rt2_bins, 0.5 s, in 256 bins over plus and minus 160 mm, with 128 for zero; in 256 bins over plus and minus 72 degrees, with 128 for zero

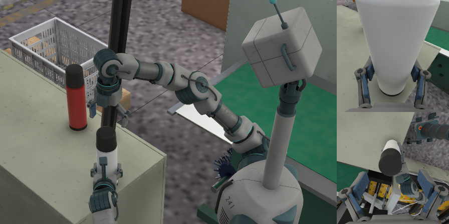R 507 -60 282, 1 -1 -100, -99 15 -1, 96. L 517 -61 73, 22 -94 -26, -97 -23 0, 65. Base. Camera 94 1214 1417, 14 -76 -63, -98 -21 4

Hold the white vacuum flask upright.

0 134 130 125 127 129 126 0 128 128 128 128 128 128 96 128 128 128
